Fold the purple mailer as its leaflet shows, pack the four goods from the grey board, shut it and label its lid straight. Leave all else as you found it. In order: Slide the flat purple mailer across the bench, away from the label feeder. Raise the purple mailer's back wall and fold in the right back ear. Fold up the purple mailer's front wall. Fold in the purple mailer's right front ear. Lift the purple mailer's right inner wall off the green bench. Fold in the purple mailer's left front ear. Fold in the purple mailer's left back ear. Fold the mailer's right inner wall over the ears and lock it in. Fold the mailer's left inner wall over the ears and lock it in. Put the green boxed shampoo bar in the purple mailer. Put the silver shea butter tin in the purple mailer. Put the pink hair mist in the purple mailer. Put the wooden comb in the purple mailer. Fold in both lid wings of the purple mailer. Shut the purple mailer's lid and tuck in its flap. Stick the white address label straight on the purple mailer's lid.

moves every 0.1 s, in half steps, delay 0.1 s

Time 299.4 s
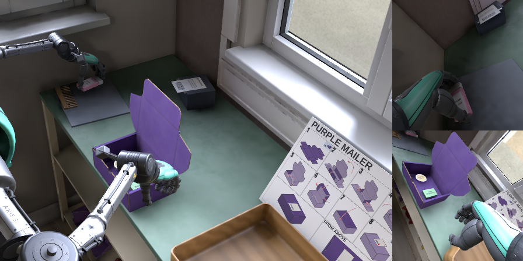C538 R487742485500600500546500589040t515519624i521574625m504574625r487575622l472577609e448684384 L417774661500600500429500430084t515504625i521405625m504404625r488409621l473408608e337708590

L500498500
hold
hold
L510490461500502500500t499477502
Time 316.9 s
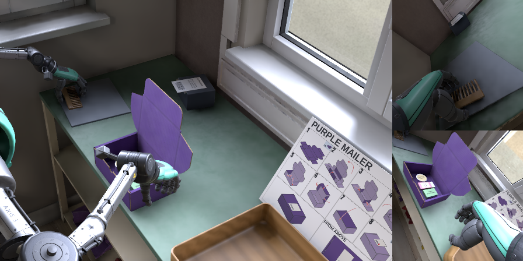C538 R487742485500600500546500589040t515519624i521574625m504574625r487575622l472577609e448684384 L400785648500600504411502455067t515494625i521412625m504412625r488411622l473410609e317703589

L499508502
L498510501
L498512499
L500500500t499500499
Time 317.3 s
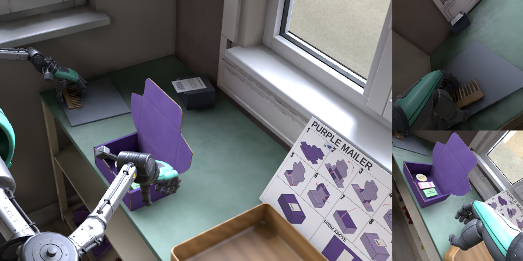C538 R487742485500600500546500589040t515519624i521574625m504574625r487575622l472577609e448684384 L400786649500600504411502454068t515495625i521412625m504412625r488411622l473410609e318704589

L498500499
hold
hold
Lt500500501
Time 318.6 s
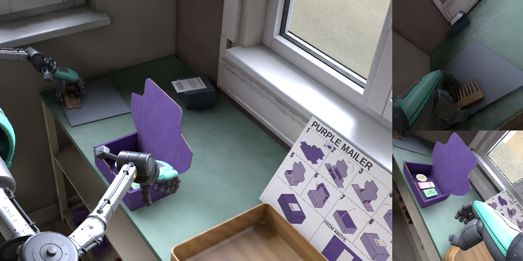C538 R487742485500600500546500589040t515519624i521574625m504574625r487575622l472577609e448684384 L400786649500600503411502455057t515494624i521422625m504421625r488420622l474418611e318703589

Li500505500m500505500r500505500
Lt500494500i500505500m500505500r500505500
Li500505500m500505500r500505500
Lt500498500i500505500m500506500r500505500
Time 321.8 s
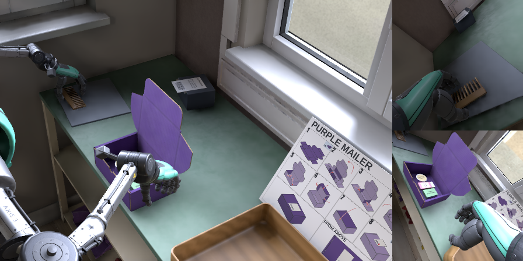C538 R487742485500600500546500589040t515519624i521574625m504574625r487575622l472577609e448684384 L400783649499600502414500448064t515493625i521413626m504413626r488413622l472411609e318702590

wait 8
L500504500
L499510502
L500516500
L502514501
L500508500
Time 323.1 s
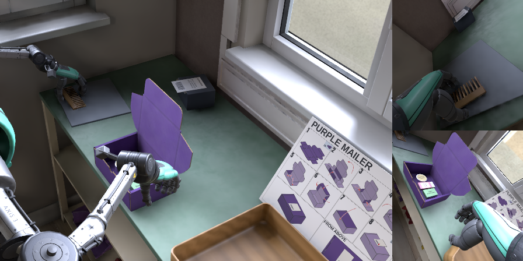C538 R487742485500600500546500589040t515519624i521574625m504574625r487575622l472577609e448684384 L400785649499600502414500448064t515493625i521413626m504413626r488413622l472411609e318703590

L500502500
hold
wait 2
Lm500501500l500499500
Lt500496500i500504500m500505500r500504500l500503500
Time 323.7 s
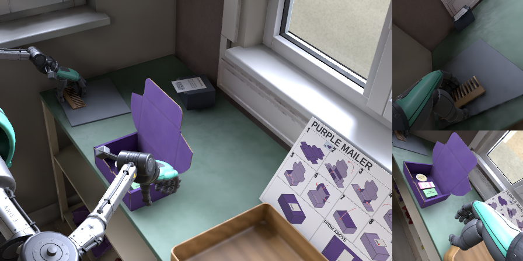C538 R487742485500600500546500589040t515519624i521574625m504574625r487575622l472577609e448684384 L400786649499600502414500448064t515492625i521413626m504413626r488413622l472411609e319704589

Ll500503500
Li500504500m500505500r500505500l500502499
Lt500496500i500504500m500505500r500505500l499498499
Lt500496500i500505500m500505500r500505500l499497498
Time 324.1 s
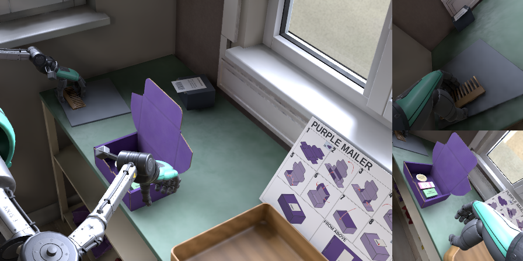C538 R487742485500600500546500589040t515519624i521574625m504574625r487575622l472577609e448684384 L400786649499600502414500448057t515490625i521418626m504419626r488418622l474418611e319704589

Li500505500m500506500r500505500l499494498
Lt500496500i500505500m500506500r500505500l499492498
Lt500496500i500506500m500506500r500506500
Lt500500499i500506500m500500499r500506500
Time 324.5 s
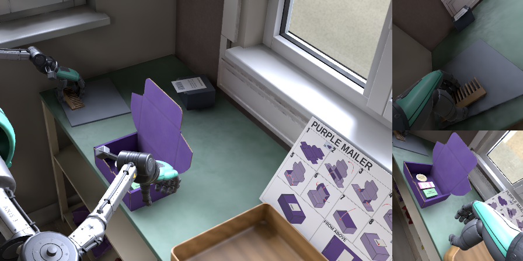C538 R487742485500600500546500589040t515519624i521574625m504574625r487575622l472577609e448684384 L400786649499600502414500448050t515489625i521423626m504425626r488424622l473413610e319704589

Lt500498499i500501499m500502499r500506500
Lt500492499i500503499m500503499
Lt501485499i500505499m500504499r500502499
Lt501483499i500507499m500504499r500503499
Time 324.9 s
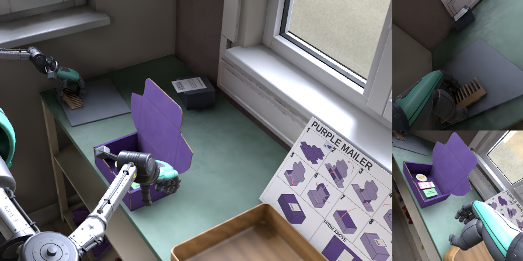C538 R487742485500600500546500589040t515519624i521574625m504574625r487575622l472577609e448684384 L400786649499600502414500448048t515489624i521425625m504426625r488429622l472410609e319704589

hold
Lt500484498i500508499m500505499r500502499
Lm500506499
Lr500501500
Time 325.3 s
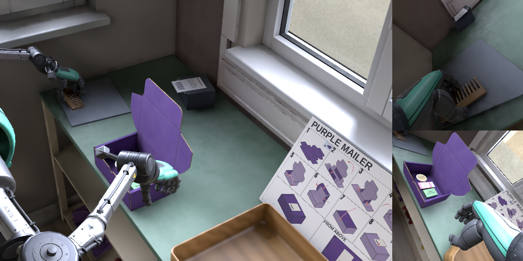C538 R487742485500600500546500589040t515519624i521574625m504574625r487575622l472577609e448684384 L400786649499600502414500448047t516487624i521425625m504426625r488430621l472410609e319704589

hold
hold
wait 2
L500496500
L500490500t499486499
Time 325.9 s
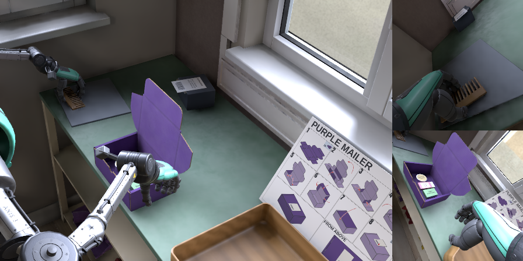C538 R487742485500600500546500589040t515519624i521574625m504574625r487575622l472577609e448684384 L400786649499600502414500448047t516487624i521425625m504426625r488430621l472410609e319704589

L500478500t499487499i499507499
L501468496t499489499m500505499r500501500
L506458491t501488498i500506499m500507498r500501500
L508454486
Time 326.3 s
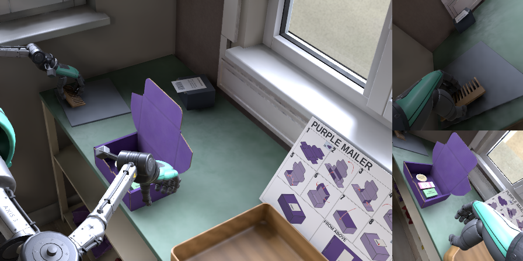C538 R487742485500600500546500589040t515519624i521574625m504574625r487575622l472577609e448684384 L400782649499600502414500448042t515484624i521428625m504426626r488431621l472410609e317702590

L507466489
hold
hold
hold
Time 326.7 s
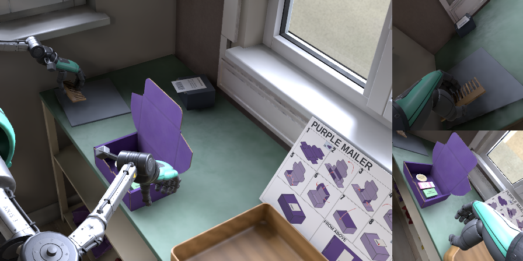C538 R487742485500600500546500589040t515519624i521574625m504574625r487575622l472577609e448684384 L401775647499600502414500448042t515484624i521428625m504426626r488432621l472410609e315698591

L522498464
L544498429
L555498411
L557496412
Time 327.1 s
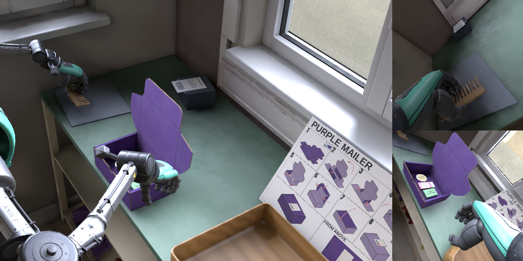C538 R487742485500600500546500589040t515519624i521574625m504574625r487575622l472577609e448684384 L407775638499600502414500448042t515484624i521428625m504426626r488432621l472410609e315699590

L556490414
L556488414
L554480415
L554474415
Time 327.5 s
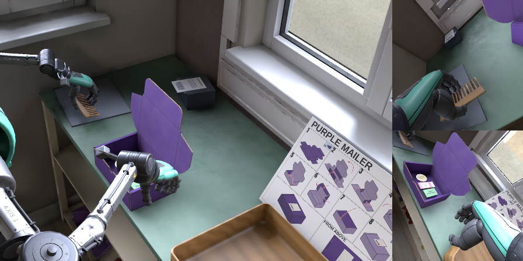C538 R487742485500600500546500589040t515519624i521574625m504574625r487575622l472577609e448684384 L419773620499600502414500448042t515484624i521428625m504426626r488432621l472410609e317705588

L551466416
L549462418
L548460420
L550460420
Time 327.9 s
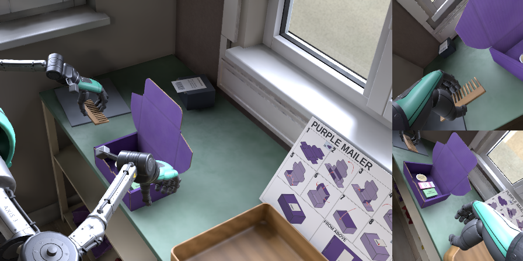C538 R487742485500600500546500589040t515519624i521574625m504574625r487575622l472577609e448684384 L430766603499600502414500448042t515484624i521428625m504426626r488432621l472410609e323712585

L551464418
L553470417
L554480415e563528480
L556486416
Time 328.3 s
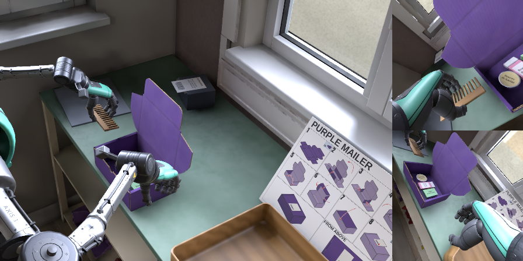C538 R487742485500600500546500589040t515519624i521574625m504574625r487575622l472577609e448684384 L441759586499600502414500448042t515484624i521428625m504426626r488432621l472410609e333718582

L556492416
L558496416t500489499m500508498r500501500
L558498416
L558500416498498499500
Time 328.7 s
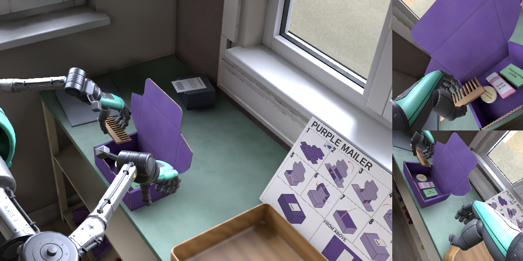C538 R487742485500600500546500589040t515519624i521574625m504574625r487575622l472577609e448684384 L453758569499600502414500449042t515484624i521428625m504426626r488432621l472410609e348724575

L558502416
L557510418
L550536430e550506460
L539560448
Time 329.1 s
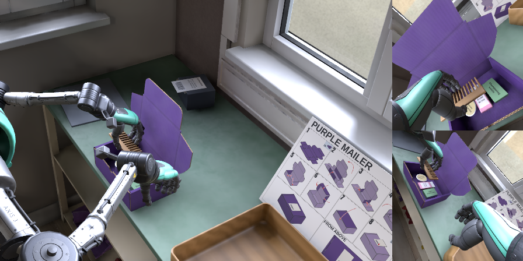C538 R487742485500600500546500589040t515519624i521574625m504574625r487575622l472577609e448684384 L465759551499600501415499448042t515484624i521428625m504427626r488432621l472410609e362727565

L522572473
L508570492
L499558502
L500544500
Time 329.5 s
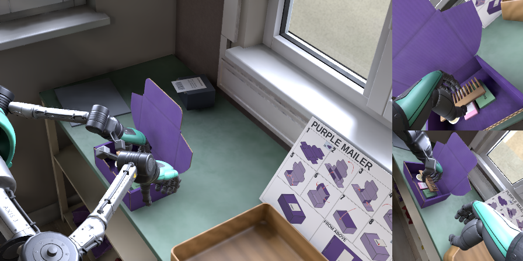C538 R487742485500600500546500589040t515519624i521574625m504574625r487575622l472577609e448684384 L469773546498600502414499448042t515484624i521428625m504427626r488433621l472410609e366728559

L500524500
hold
hold
hold
L498504499506500491500
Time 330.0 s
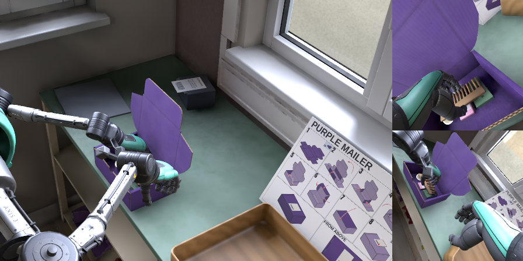C538 R487742485500600500546500589040t515519624i521574625m504574625r487575622l472577609e448684384 L469778546499600501414500448042t515484624i521428625m504427626r488433621l472410609e365729558

L498508499510500484500
L497506497507500488500
hold
L500500500
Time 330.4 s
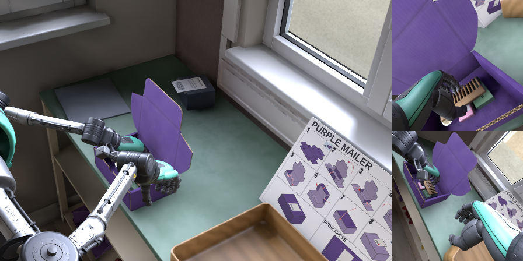C538 R487742485500600500546500589040t515519624i521574625m504574625r487575622l472577609e448684384 L469779546506600506415508448042t515484624i521428625m504427626r488433621l472410609e363730558

hold
R503498505502502501500t500502500i500499500m500498500r500498500l500498500 Lt500491499i500504499m500506498r500501500
R517492523508510508500t501503500i500500501m500499500 Lt500497500i500501500m500502500
R532484544514518516500t501508499i500497500m500498500 Lt500501500i500499500m500499500r500499500
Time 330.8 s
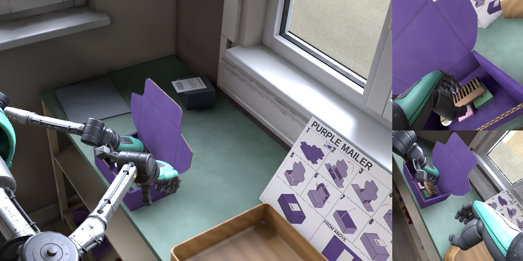C538 R487742485500600500546500589039t515520624i521574625m504574625r487575622l472577609e448684384 L469779546506600506415509448042t515484624i521428625m504427626r488433621l472410609e363730558

R541482556518522519500t500499500i500501500m500501500 Lt500501500i500498500m500498500r500498500l500499499
R542482559518522519500t500505500i500497500m500498500 Lt500502500i500498500m500498500r500497500l500498499
R540482558518522519500t500497500i500499500m500499500 L500492500t500503500i500497500m500497500r500496500l500496499
R540482558518524519500t500498500i500499500m500499500 L498478499t500507500i500491500m500491500r500487500l500493497
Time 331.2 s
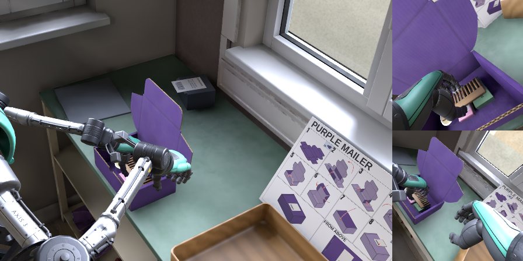C538 R494739496488599512558497581035t515523624i521573625m504573625r487573622l472575609e451696393 L469779546506600506415509448045t515486624i521426625m504425626r488431621l473411609e363730558

R540482558518524519500 L490446499t500504500i500491500m500492499r500486500l499493497e498492516
R541482556518524519500 L480416499t500501500l500497499e494490523
R541482556518522519500 L466400503l500501501e485490527
R541484556520522520500 L455404515496500499500e475492533
